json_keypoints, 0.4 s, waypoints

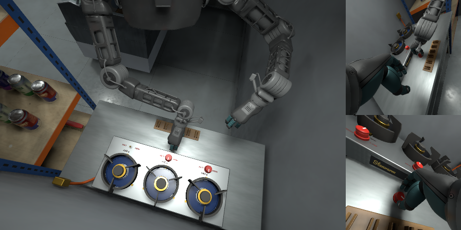R 514 42 35, 1 1 -100, 86 -51 0, 35, tips 15 22 124, 24 72 125, 7 72 125, -10 40 66. L 486 286 235, 3 7 -100, -52 85 5, 36, tips 15 -22 124, 24 -72 126, 7 -72 126, -10 -40 66. Base. Camera 744 -35 917, -41 7 -91, 8 100 4
{"right": {"points": [513.1, 41.4, 155.4, 490.5, 56.3, 35.4, 537.5, 28.5, 35.5], "thumb": [14.7, 22.1, 124.2], "index": [24.0, 71.6, 125.3], "middle": [6.5, 71.9, 125.1], "ring": [-9.8, 40.4, 65.8]}, "left": {"points": [482.2, 277.1, 354.6, 471.3, 309.9, 236.3, 500.1, 262.3, 233.6], "thumb": [14.8, -21.5, 124.5], "index": [24.2, -72.1, 125.8], "middle": [6.7, -72.4, 125.6], "ring": [-9.9, -40.5, 65.6]}, "base": [0.0, 0.0, 0.000]}

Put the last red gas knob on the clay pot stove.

{"right": {"points": [513.4, 42.0, 141.2, 495.2, 53.0, 21.2, 531.9, 31.5, 21.2], "thumb": [14.8, 28.0, 124.2], "index": [24.0, 63.5, 125.3], "middle": [6.5, 63.9, 125.1], "ring": [-9.8, 40.3, 65.4]}, "left": {"points": [482.1, 277.2, 354.9, 471.2, 309.9, 236.6, 499.9, 262.5, 233.9], "thumb": [14.8, -20.9, 124.4], "index": [24.2, -72.2, 125.8], "middle": [6.6, -72.5, 125.6], "ring": [-9.8, -40.5, 65.7]}}
